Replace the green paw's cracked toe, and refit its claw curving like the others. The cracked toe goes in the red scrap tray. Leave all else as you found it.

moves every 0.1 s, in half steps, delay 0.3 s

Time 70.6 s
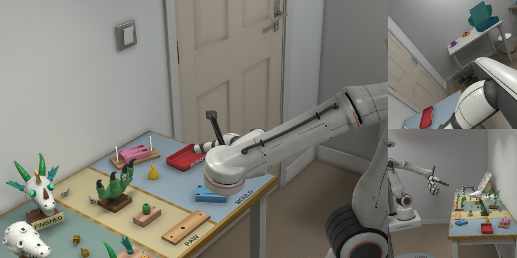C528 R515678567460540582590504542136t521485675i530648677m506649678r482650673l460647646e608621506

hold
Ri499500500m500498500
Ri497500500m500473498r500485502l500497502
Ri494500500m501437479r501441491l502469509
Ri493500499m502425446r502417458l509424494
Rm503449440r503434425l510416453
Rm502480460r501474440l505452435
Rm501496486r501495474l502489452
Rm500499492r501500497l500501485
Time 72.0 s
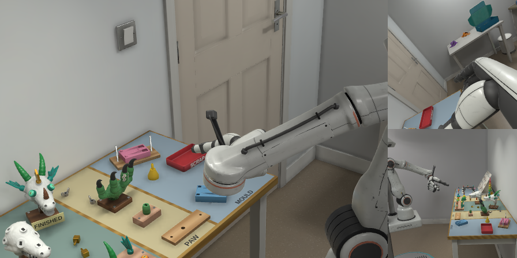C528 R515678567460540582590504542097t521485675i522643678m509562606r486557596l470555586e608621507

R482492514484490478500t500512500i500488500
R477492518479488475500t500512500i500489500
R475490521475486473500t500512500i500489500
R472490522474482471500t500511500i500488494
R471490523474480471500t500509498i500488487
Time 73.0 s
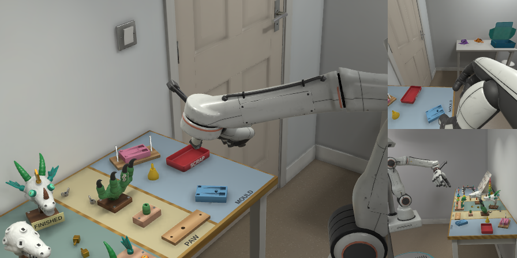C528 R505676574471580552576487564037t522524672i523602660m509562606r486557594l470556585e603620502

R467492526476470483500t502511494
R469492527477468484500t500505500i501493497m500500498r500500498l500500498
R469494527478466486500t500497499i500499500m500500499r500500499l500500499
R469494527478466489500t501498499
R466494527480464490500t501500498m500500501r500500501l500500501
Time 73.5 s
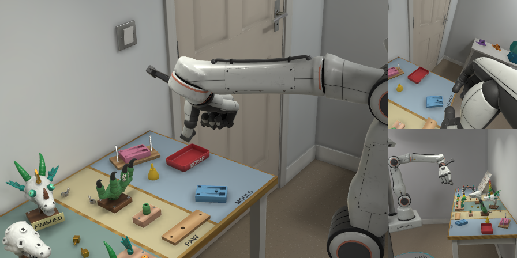C528 R496675579479595523555492583019t523537655i524594657m509562606r486557594l470556585e594618501

R466494527483462493500t501505499
R466496527484460496500t501509497i501493497m500500498r500500498l501500499
R464496526485460497500t500503500i500500499m500500501r500501500l501500500
R464494526488458499500t500500501i500502501r500500501
R464494526492458501500r500500501
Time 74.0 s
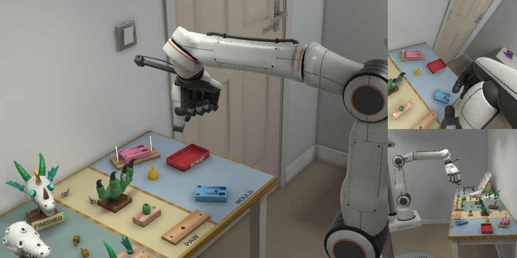C528 R487674585487599497524506597018t524538654i524593657m509561605r486557594l469556585e584617504

R465496524495458506500
R463496525499458509500
R463494525503458510500
R462494522506458509500
R463496520510460510500
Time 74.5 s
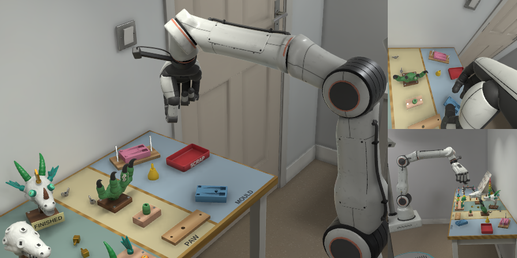C528 R478673592492598483484515598016t524540655i525594657m509561606r486557594l470556585e576618510

R463496520513462512500
R464496519518464513500
R466494517522466514500
R466494517527468514500
R467496516527472514500
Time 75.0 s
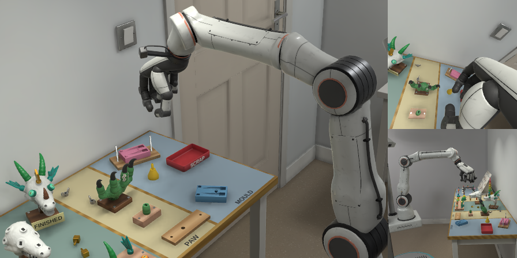C528 R467672599492599488447506585016t524540655i525594657m509561606r486557594l470556585e572619514

R472498512526478511500
R477498508525482510500
R481498506520488507500
R488500503514492505500
R493502500508496503500
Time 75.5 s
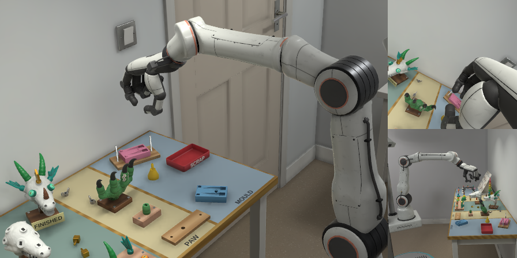C528 R458671605484598508427482566016t524540655i525594657m509561606r486557594l470556585e573619514

hold
hold
hold
R503498500
hold
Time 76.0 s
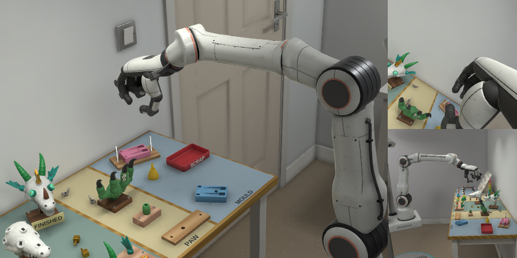C528 R455671606480597516424475560016t524540655i525594657m509561606r486557594l470556585e574618513

R503502500
R501512498e501514498
R501526498e501530498
R501540498e501540498
R501548498e501542498
R501550498e501542498
R501544498e501540498
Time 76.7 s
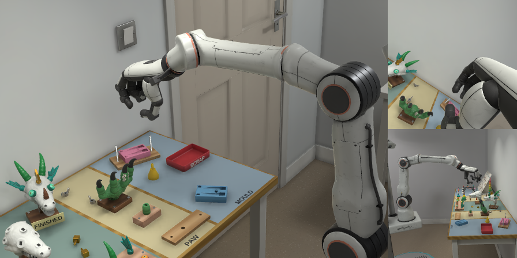C528 R455675606480597516424475560016t524540655i525594657m509561606r486557594l470556585e574621513

R503538500e501540498
R503536500e501540498
R502538501e500542500
R500538500e500540500
R501538498e501540498
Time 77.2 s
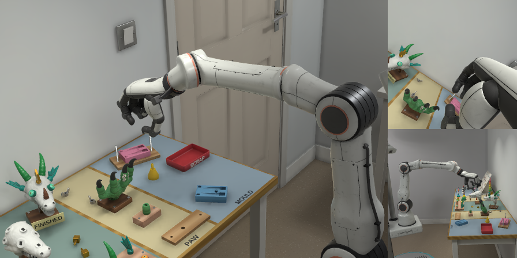C528 R455688606480597516424475560016t524540655i525594657m509561606r486557594l470556585e574632513

R501538498e501540498
R501538498e501540498
R501538498e501540498
R503536500e501540498
R502524501e500540500
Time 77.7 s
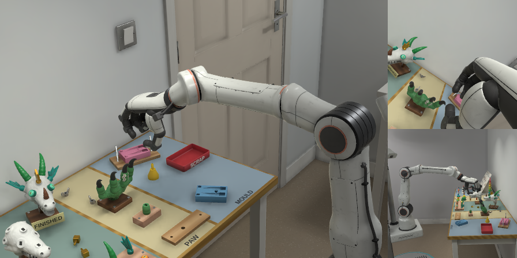C528 R455699606480597516424474560016t524540655i525594657m509561606r486557594l470556585e574644513

R502512501e500526500
R501502498
hold
hold
hold
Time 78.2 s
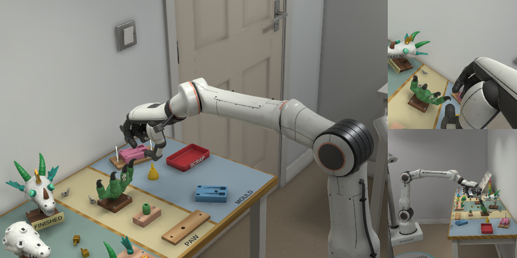C528 R455706606480597516424475560016t524540655i525594657m509561606r486557594l470556585e574654513

R490508503503500502500
R480518508505502503500
R466534513506504505500
R457544516508504506500
R459548512508504503500
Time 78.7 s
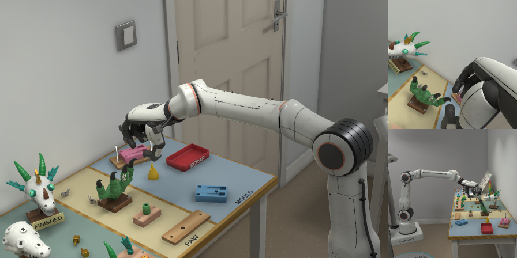C528 R453707607479596517425473560016t524540655i525594657m509561606r486557594l470556585e574653513

R470544511505502503500
R479536509
R487532508
R489528505
R492524504
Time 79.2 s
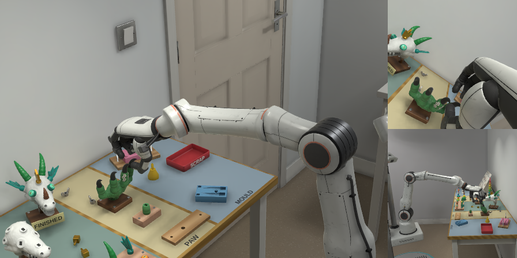C528 R443719611477595523427468561016t524540655i525594657m509561606r486557594l470556585e567655517

R496512502
R500502500
hold
hold
hold
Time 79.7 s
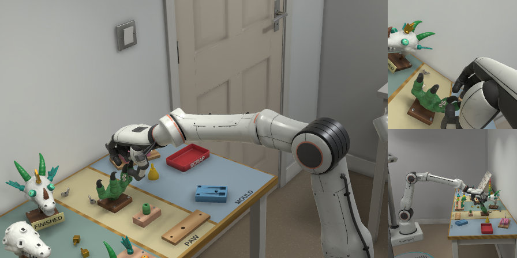C528 R441724612477595523427467560016t524540655i525594657m509561606r486557594l470556585e564656520

hold
R503498500
R503496500
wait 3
R501500498501502498500t500507500i500494500
hold
Ri500494500
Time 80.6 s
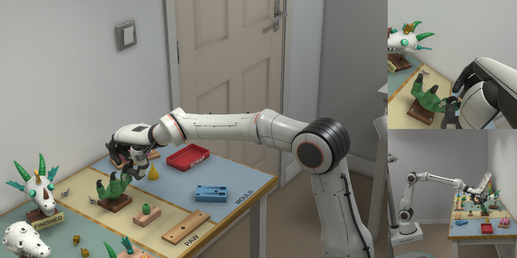C528 R441724612476594523427467560016t524540655i525594657m509561606r486557594l470556585e564656520

Ri501494500
Ri501494500
Rt500501500i501494500
Rt500503500i501494500
Rt500504500i500494500
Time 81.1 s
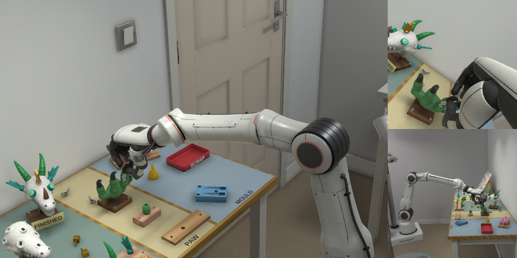C528 R441724612477595524428468561005t524547655i525585657m509561606r486557594l470556585e564656519

Rt500500499i500499499
Rt501503498i501496497m500501498r500500499l500500499
Rt501506496i501493495m500500495r500500496l500500496
Rt501509496i501491495r500500496l501500496
R500496500m500500495r500500496l501501496
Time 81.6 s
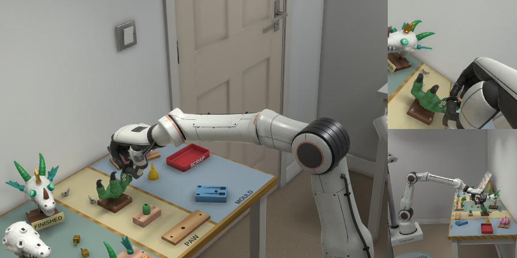C528 R441724612477595524428468561002t524548655i526580658m509561606r486557594l470556584e564656519

Rt501509496m500500495r500500496l501501496
R500488500m500500496r500500496
R502480501m500500496r500501496l500501497
R504472501t501510496m500500496r500501496l500501497
R507470497m500500496r499501496l500501497
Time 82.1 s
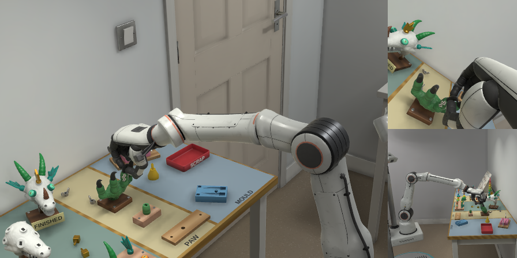C528 R441724612478595523428468561001t525548654i526579656m509562597r486557587l470557578e563656520

R507472497m500500496r499501497l500501497
R507480497
Rm500502498r500502498l500501498
R501494498
R500498500
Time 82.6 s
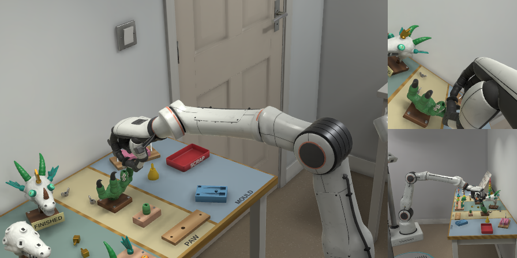C528 R441718612477594524428467561000t525549654i526579656m509562591r486558581l469559573e565656519

Rm500501499r499502499
R504498498
R510492493
R519486487
R529484474500498497500
R537488462499498492500
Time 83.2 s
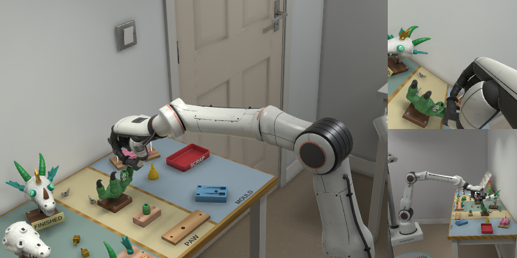C528 R442717612477595524428468561001t525549654i526579656m509564589r486561579l469559572e565655518

R535504451499498484500
R534524443498498479500
R527542445498498479500
R524552453496498482500
R517552466497498488500
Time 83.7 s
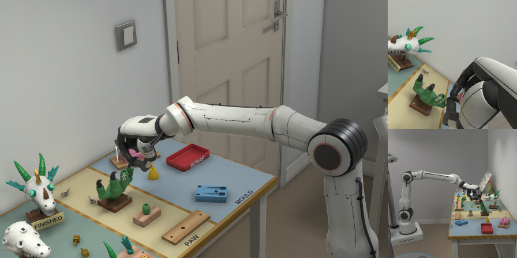C528 R449715604482596523425472560002t525549654i526579656m509564589r485561579l469560572e572654513

R514550478499498492500
R510544485
R509540491
R508530496498500499500
R507526497
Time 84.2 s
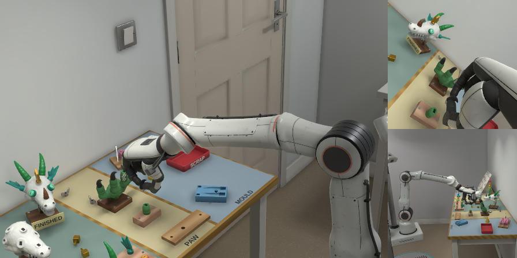C528 R455728593495597522421482559002t525549654i526579656m509564589r485561579l469560572e574653510

R504514498
hold
hold
hold
hold
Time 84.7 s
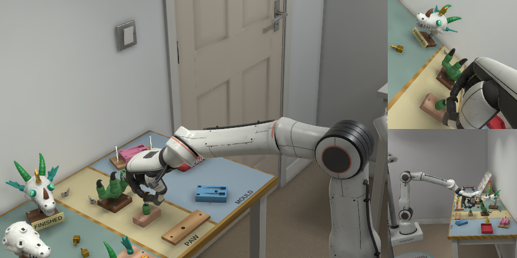C528 R457736592496598521421484559002t525549654i526579656m509564589r485561579l469560572e574653510

hold
R500500500500500503500
R500502500
R500504500
R500502497
R501502496
R504500498
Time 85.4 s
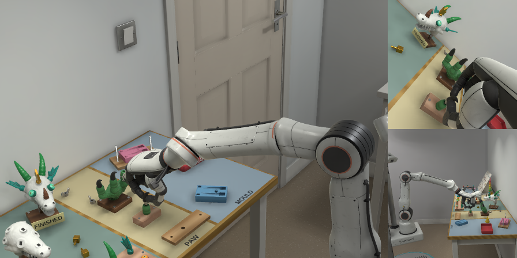C528 R457737592495598521421483559002t525549654i526579656m509564589r485561579l469560572e574653510

R507500500
R506500505
R503500507
R497498505
R493500500
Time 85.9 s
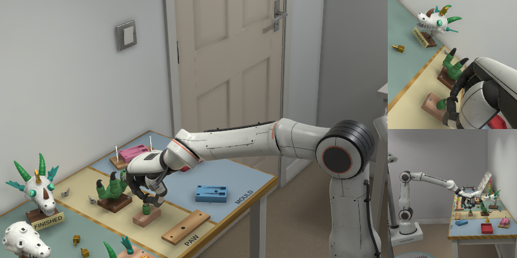C528 R457737592495598521421483559002t525549654i526579656m509564589r485561579l469560572e575653510

R498500496i501492497
R503502495
R504504498
R503506500
R503508500
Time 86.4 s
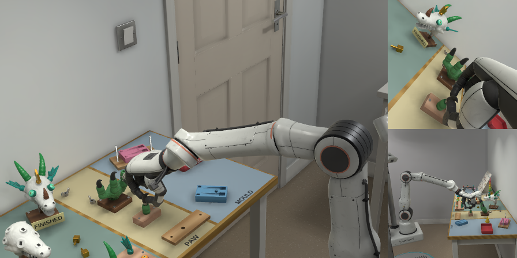C528 R456738592495598521421483559002t525549654i526579656m509564589r485561579l469560572e574653510

R501508498
R500506500
hold
hold
hold
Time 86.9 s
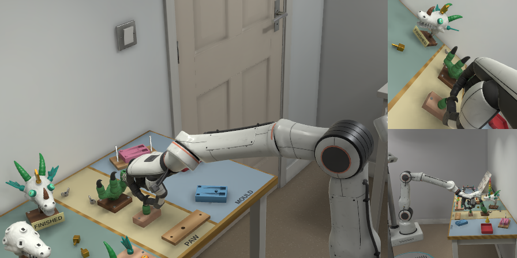C528 R457739592495598521421483559002t524549654i526579657m509564589r485561579l469560572e574653510

Rt501505498i501496499
Rt500500499i500499500
R503498500t500499500i500501500
Rt500498500i500502500
Rt500498500i500502499
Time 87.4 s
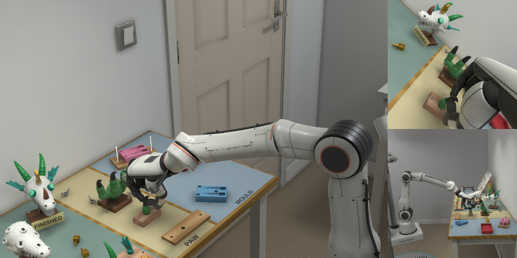C528 R457739592495598521421483559002t524549655i526579657m509564589r485561579l469560572e574653511

R500498500t500497500i500503500
Rt500493500i499510500m500498506r500498505l501498505
R501496498t500492500i499511500m500497510l500498505
R504484498t500496500i499508499m500497511r500498509l501497508
R506470495m500500509l500499505
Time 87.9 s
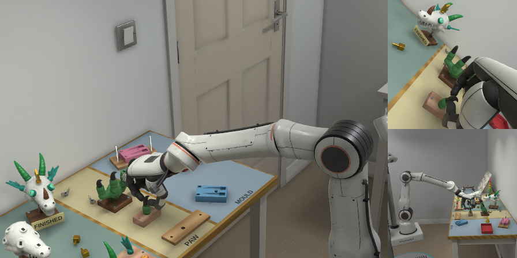C528 R457739592495598521421483559008t524545654i526583657m509564589r485561580l469559572e574653510

R509454494m499501506r500499507l500501504
R506440495r500499504l501500502
R495424504m500500502l501500502
R485414514r500500502
R479416519r500500501l501499502
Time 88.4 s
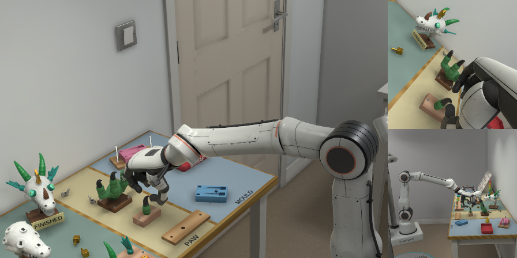C528 R458732591495598521421483559017t524539654i525593656m509562604r486558592l469557581e576653509

R480426518
R485444514
R491464509
R496484502
R500494500
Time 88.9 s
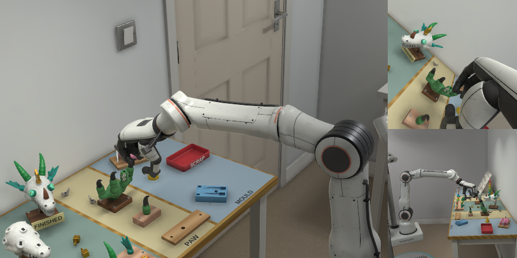C528 R454711595495598521421483559017t524539654i525594656m509562605r486557594l470556584e574653510

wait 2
Ri500500501
Rt500497506i499504507m499500506
Rt500482517i499522519m498505529
Rt501464521i503540520m497535559
Rt500455513i505543510m499567560
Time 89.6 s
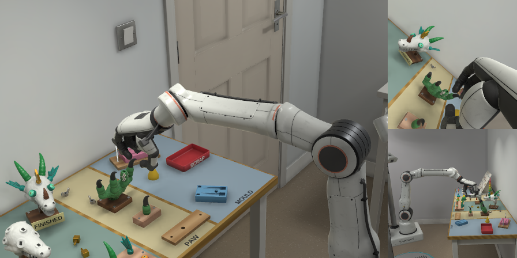C528 R453708595495598521421483559017t524539655i524594657m509562606r486557594l470555584e573653511

Rt498467503i507524502m501577536
Rt497484498i507511498m503545509
Rt498493498i505504499m502522500
Rt499497499
Rm500505500
